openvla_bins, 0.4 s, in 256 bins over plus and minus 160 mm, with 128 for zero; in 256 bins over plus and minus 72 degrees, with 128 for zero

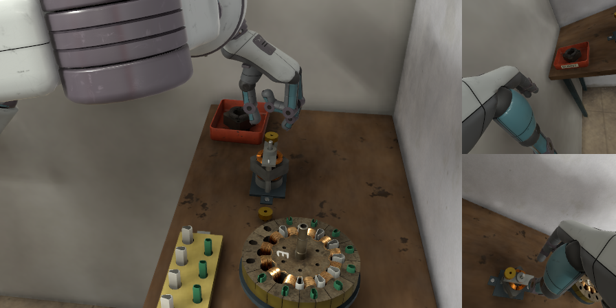R 74 -66 971, 1 83 56, 93 20 -32, 23, tips 21 28 153, 23 88 155, 9 55 92. L -271 -206 1220, 0 83 56, -89 26 -37, 119, tips 21 14 152, 30 -130 154, 6 -130 154. Base. Camera 652, 0 -83 -56

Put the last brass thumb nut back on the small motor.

121 178 96 128 106 113 51 128 128 128 128 128 128 128 128 128 128 128 128 128 128 128 255 128 128 128 128 128 128 128 128 128 128 128 128
